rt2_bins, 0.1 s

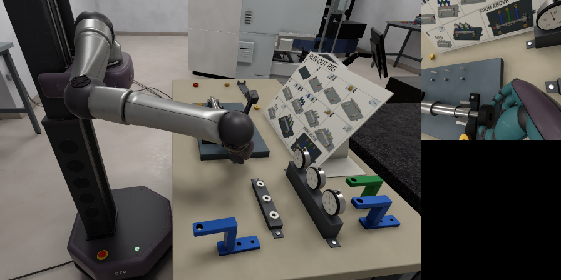R 433 -329 928, -26 85 -46, 82 -6 -57, 21, tips 15 22 124, 14 72 125, 6 43 65, -10 40 59, -20 38 54. Base. Camera 233 -912 1331, 20 81 -55, 98 -22 4

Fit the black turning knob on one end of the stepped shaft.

0 128 130 128 128 128 128 238 128 128 128 128 128 128 128 128 128 128 128 128 128 128 128 128 128 128
